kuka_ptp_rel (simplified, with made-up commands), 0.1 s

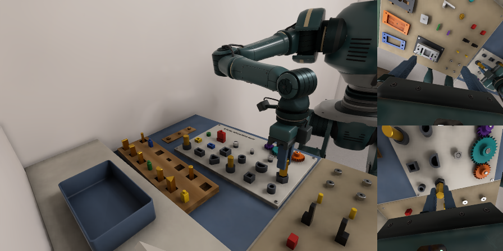R joints 79 41 -85 100 -99 89 -18, 464 -175 72, 0 0 -100, -97 23 0, 17. L joints 107 21 -90 74 -76 100 -126, 523 98 271, 0 0 -100, 0 -100 0, 110. Torso joints 411. Base. Camera 959 -111 420, -72 -53 -44, -56 83 -8

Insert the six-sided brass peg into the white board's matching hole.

R: PTP_REL {A1 -0.26, A2 -0.05, A3 -0.13, A4 -0.15, A5 -0.24, A6 -0.28, A7 -0.08}
R: GRIP(8.9)
